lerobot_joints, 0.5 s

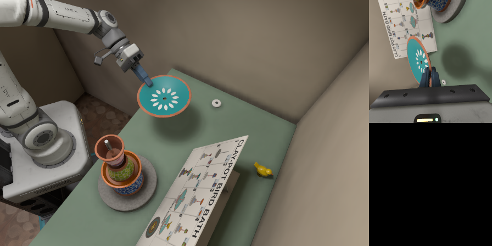R joints -26 1 129 -62 70 34, 454 -12 211, 35 -75 -56, -25 50 -83, 4. Torso joints 353. Base. Camera 341 -541 859, 22 45 -86, 92 -39 3
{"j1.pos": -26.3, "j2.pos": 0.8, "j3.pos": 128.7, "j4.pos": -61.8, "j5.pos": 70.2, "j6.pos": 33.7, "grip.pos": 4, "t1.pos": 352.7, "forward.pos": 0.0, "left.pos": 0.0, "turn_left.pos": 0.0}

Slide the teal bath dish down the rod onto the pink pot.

{"j1.pos": -20.0, "j2.pos": -10.2, "j3.pos": 124.4, "j4.pos": -56.8, "j5.pos": 85.1, "j6.pos": 24.0, "grip.pos": 0, "t1.pos": 352.8, "forward.pos": 0.1, "left.pos": 0.0, "turn_left.pos": 0.0}
